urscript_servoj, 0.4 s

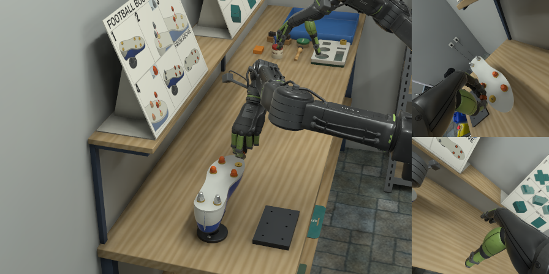R joints 102 52 -66 112 -103 99 -124, 469 -214 361, 0 0 -100, 100 0 0, 96, tips 15 -12 123, 21 106 124, 4 106 125, -13 107 122, -28 104 102. L joints 99 11 -103 76 82 -114 148, 521 111 171, 0 0 -100, -5 -100 0, 10, tips 15 -33 124, 23 -57 126, 6 -58 126, -10 -41 58, -22 -41 53. Torso joints 407. Base. Camera 21 1531 1074, 34 -80 -49, -92 -39 0
servoj([1.7771, 0.9043, -1.1468, 1.9558, -1.7952, 1.7320, -2.1653]) # right
rq_move(0) # right
set_thumb([0.015, -0.012, 0.123]) # right
set_index([0.021, 0.106, 0.124]) # right
set_middle([0.004, 0.106, 0.125]) # right
set_ring([-0.013, 0.107, 0.122]) # right
set_little([-0.028, 0.104, 0.102]) # right
servoj([1.7229, 0.1890, -1.7959, 1.3316, 1.4368, -1.9813, 2.5829]) # left
rq_move(229) # left
set_thumb([0.015, -0.033, 0.124]) # left
set_index([0.023, -0.057, 0.126]) # left
set_middle([0.006, -0.058, 0.126]) # left
set_ring([-0.010, -0.041, 0.058]) # left
set_little([-0.022, -0.041, 0.053]) # left
set_torso([0.407])
set_base([0.000, 0.000, 0.0000])

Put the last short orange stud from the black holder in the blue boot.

servoj([1.7781, 0.9040, -1.1463, 1.9564, -1.7940, 1.7333, -2.1642]) # right
servoj([1.7574, 0.1450, -1.9097, 1.2684, 1.5060, -1.8931, 2.5850]) # left
rq_move(255) # left
set_thumb([0.016, -0.041, 0.122]) # left
set_index([0.023, -0.054, 0.124]) # left
set_middle([0.006, -0.054, 0.124]) # left
set_ring([-0.011, -0.042, 0.057]) # left
set_little([-0.021, -0.041, 0.053]) # left
